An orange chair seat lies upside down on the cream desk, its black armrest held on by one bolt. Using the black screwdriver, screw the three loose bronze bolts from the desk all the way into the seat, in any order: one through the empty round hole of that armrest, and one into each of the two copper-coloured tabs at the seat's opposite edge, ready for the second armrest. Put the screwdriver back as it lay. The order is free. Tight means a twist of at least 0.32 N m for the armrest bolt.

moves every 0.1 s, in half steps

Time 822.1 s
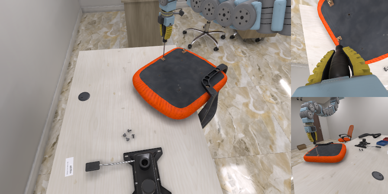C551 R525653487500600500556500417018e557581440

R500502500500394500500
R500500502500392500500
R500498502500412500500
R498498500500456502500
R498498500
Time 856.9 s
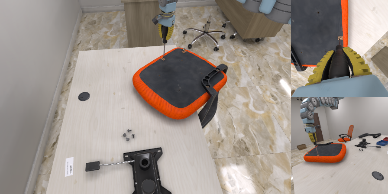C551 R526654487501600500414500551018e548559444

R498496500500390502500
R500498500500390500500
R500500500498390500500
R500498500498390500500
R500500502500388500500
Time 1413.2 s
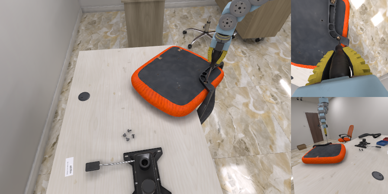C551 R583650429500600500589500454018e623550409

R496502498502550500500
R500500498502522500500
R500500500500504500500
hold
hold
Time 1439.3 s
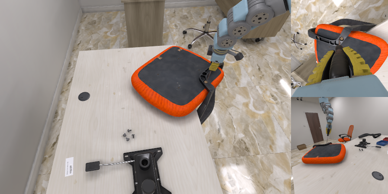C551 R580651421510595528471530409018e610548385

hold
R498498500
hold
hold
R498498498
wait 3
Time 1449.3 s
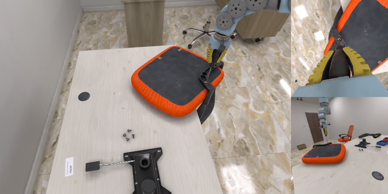C551 R582650429500600499400500497018e621560396

R498502504502610500500
R500502504502610500500
R500502500502610500500
R502502502500608500500
R502502502500608500500
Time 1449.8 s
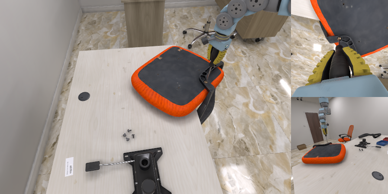C551 R582650430500600499457500590018e621562395

R504502502500610500500
R502502500502584500500
R502502498502540500500
hold
hold
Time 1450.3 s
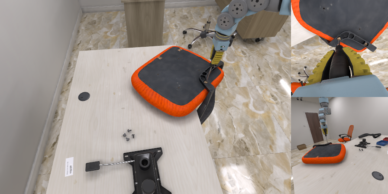C551 R583650430499600500505500600018e622562395

R498502502500500498500
hold
R500502502
R500500502500492500500
R500496498502478500500
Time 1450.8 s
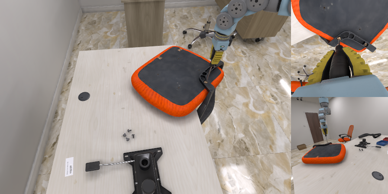C551 R583651430500600499503501600018e622563396

R500492498502478500500
R500490502500488500500
R498492502500472498500
R500496500500432500500
R498498496500404500500
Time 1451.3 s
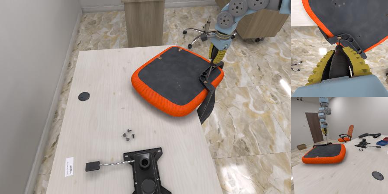C551 R583649430500600500469500595018e621561395

R500500500500396500500
R502500498500394500500
R504500500500394500500
R498498502498394498500
R498498502498394498500
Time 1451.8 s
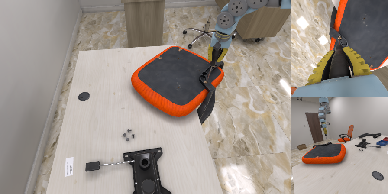C551 R583649430501600500403501523018e620557397

R500498500498390500500
R502498498500388502500
R502498498500390500500
R500496500498390500500
R500498500498390498500
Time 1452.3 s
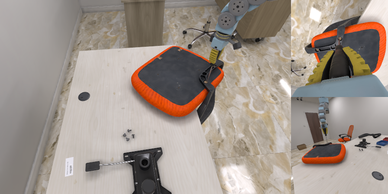C551 R583649430500600501441501419018e619549402

R500500502498390500500
R500500500498390500500
R502500498500390500500
R500500498498390500500
R500498502498390500500
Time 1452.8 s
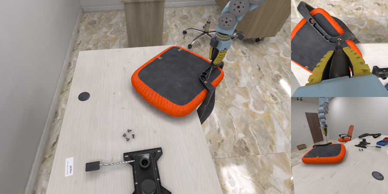C551 R583649429501600500542500409018e620547406

R498498504498390500500
R500500498500390500500
R502502498500388502500
R500502502498388500500
R500500502498404500500
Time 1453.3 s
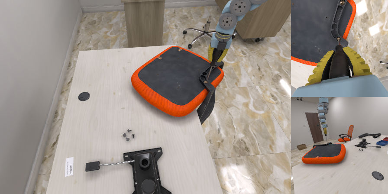C551 R583649430501600501599499484018e623549409

R502500500498446502500
hold
hold
R498500498
hold
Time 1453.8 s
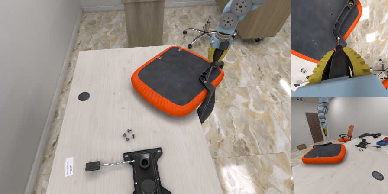C551 R583649429500600500600500507018e624549410

hold
hold
R498500500
hold
hold
R500498500
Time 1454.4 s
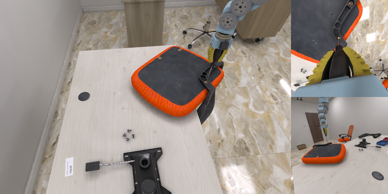C551 R583650429500600500600500507018e624550410

hold
hold
R502500502
R502502502
R500504500
hold
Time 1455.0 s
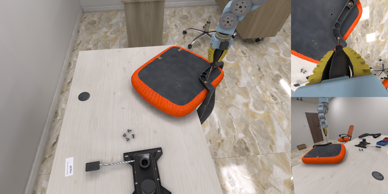C551 R583650430500600500600500507018e624550410

R500502500
hold
hold
R500500498
hold
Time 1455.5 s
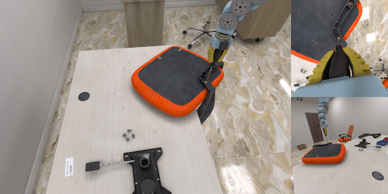C551 R583650430500600500600500507018e624550410

hold
R498500500
hold
R498502500500496500500
R500502500500480500500
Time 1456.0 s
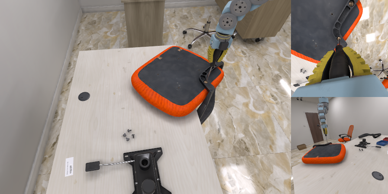C551 R583650430500600500600500508018e624551410

R500502500500472500500
R500502498502514500500
R504502500500556502500
R502502498500530500500
R502502500500484498500
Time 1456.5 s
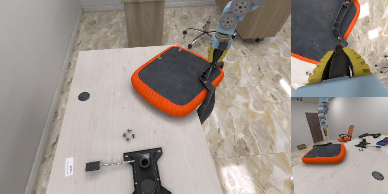C551 R583650430499600500600501496018e624550409

R500502498500478500500
hold
hold
hold
R500500500
hold
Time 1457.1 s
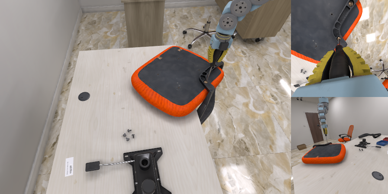C551 R583650429500600500600500507018e624550409

hold
R502500500500498500500
hold
R500502500500496500500
R500502500500480500500
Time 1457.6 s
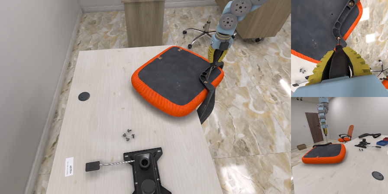C551 R583650429500600500600500509018e624550409

R500502500500472500500e500502500
R500502500500516500500
R500502500500558500500
R500502500500528500500
R502502500500482500500
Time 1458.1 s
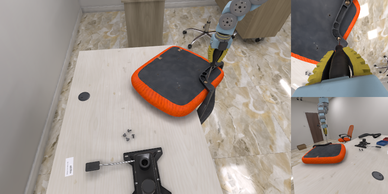C551 R583650429500600500600500497018e623549409

R502502500500478500500
hold
R500502498500498500500
hold
R500502500
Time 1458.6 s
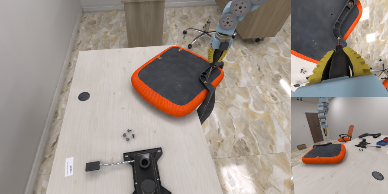C551 R583650429500600500600500507018e623549409

hold
R500500502
hold
hold
hold
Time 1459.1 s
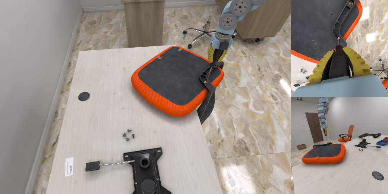C551 R583650430500600500600500507018e624550409

R500502502500496500500
R500502502500480500500
R500502498502472500500
R500502498502514500500
R502502500500556500500
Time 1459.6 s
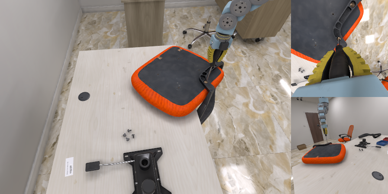C551 R583650430500600500599500511018e624550409

R502502498500528500500
R502502500500484500500
R502502500500478500500
hold
hold
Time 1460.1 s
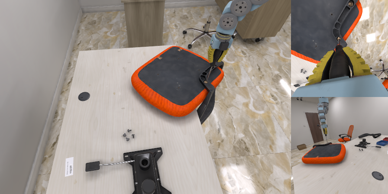C551 R583650430500600500600500507018e624549409

hold
R500500498
hold
hold
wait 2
R500502498500496500500
